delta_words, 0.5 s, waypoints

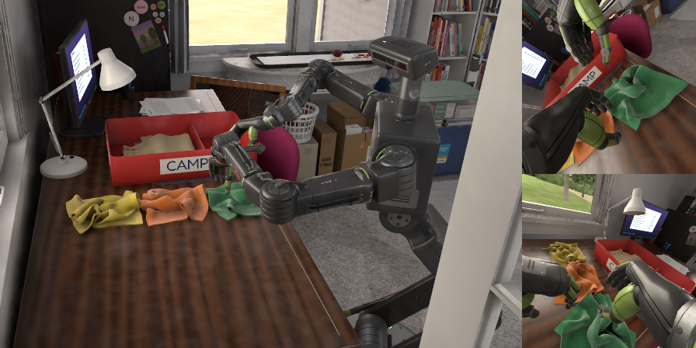R -45 746 1635, -37 90 -21, -82 -21 53, 45, tips 15 17 124, 21 77 125, 4 77 125, -13 77 122, -28 79 110. L -71 822 1528, 0 100 4, 16 4 -99, 50, tips 15 -14 125, 21 -79 126, 4 -79 126, -12 -79 122, -28 -82 110. Base. Camera 956, 2 45 89, 100 -5 0

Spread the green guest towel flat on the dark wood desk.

R right 128 down 31 near 6 tipaway 14 ccw 2 tipright 20 close 1t500500500i500500500r500500500l500500500 L right 0 open 1t500501500i500500500m500500500r500500500l500500500 B500500500
